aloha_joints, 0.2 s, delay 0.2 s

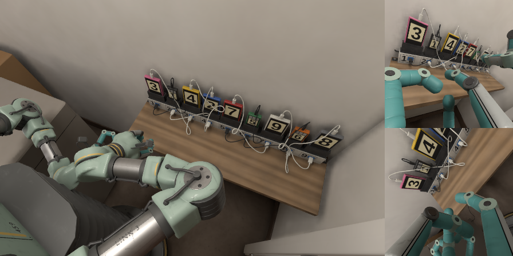R joints 86 23 -107 136 67 -115 -37, 472 -48 1018, 72 12 -69, -67 -16 -72, 31, tips 0 29 102, 18 11 146, -18 10 147. L joints 49 28 -116 122 -17 -115 -75, 441 43 957, 96 -27 -1, -15 -55 82, 10, tips 0 0 147, 16 -10 108, -17 -10 109. Torso joints 447. Base. Camera 304 -403 1705, 36 31 -88, 58 -81 -5
[0.853, 0.488, -2.023, 2.132, -0.302, -2.002, -1.303, 0.07, 0.000, 0.000, 0.147, 0.016, -0.010, 0.108, -0.017, -0.010, 0.109, 1.506, 0.405, -1.874, 2.372, 1.176, -2.009, -0.639, 0.22, 0.000, 0.029, 0.102, 0.018, 0.011, 0.146, -0.018, 0.010, 0.147, 0.447, 0.000, 0.000, 0.000]

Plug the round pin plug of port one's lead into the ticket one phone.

done
